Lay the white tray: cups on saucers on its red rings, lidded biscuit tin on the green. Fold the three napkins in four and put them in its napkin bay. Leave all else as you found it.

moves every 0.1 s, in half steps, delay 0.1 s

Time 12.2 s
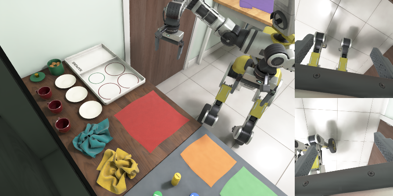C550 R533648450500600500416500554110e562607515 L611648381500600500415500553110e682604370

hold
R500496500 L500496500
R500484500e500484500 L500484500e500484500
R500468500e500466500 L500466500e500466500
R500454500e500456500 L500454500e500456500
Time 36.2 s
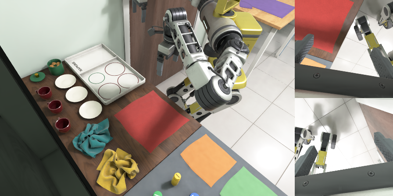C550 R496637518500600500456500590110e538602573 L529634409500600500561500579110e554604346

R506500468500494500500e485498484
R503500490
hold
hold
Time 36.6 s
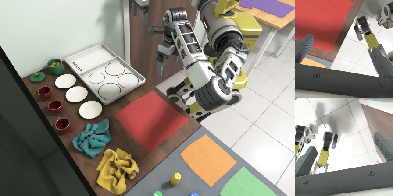C550 R498637511500600501452499588110e535602569 L529634409500600500561500579110e554604346

B500500501
B500500510
B500500527
R500500497 B500500544
R499500496 L500500497 B500500556
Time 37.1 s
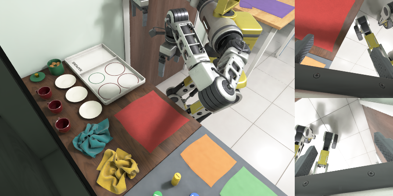C550 R496637507500600500449500586110e531602567 L531634407500600500558500581110e559604345

B500500561
L502500499 B500500560
B500500551
B500500536
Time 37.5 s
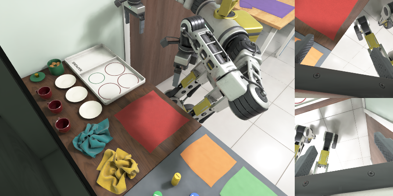C550 R490637487500600500435500576110e514602552 L543634395500600500543500590110e581604338

B500500518
R500500503 L498500501 B501500509
L497500502 B503500514
L498500501 B505500528
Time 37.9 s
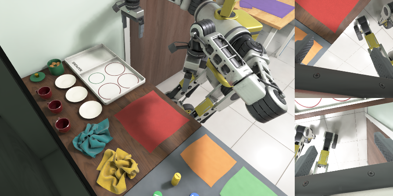C550 R489637479500600500429500571110e508602545 L548634390500600500536500593110e590604337

B507500542
R500500497 B510501553
L502500499 B512501562
B513501569
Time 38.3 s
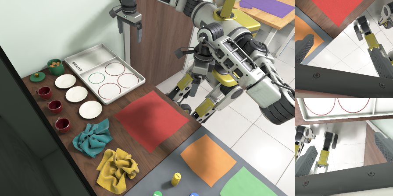C550 R485637464500600500422500562110e496602533 L555634383500600500525500597110e602604335

L502500499 B513501573
B513501574
B512501572
B512500567
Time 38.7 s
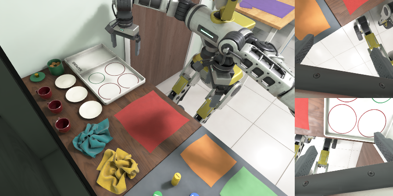C550 R483637436500600500410500544110e479602505 L569634372500600500504500600110e626604336

B511500560
B509501552
B507501541
L500500500 B505500528
